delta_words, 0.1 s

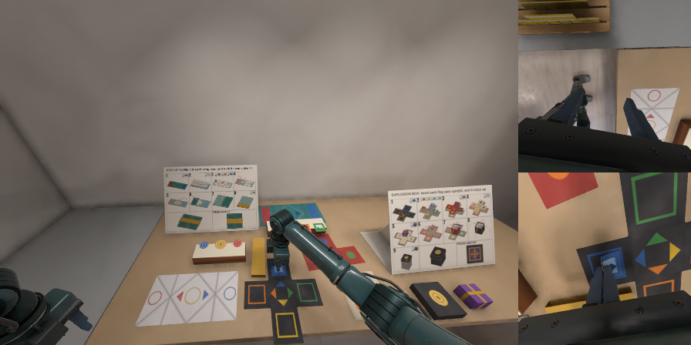R 71 608 384, 0 100 -2, 3 -2 -100, 0. L -397 490 126, 1 100 0, 20 -1 98, 65. Base. Camera 1432, 0 50 87, 100 0 0

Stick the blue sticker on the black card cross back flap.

R down 4 tipaway 0 close 1 L right 0 B500500500
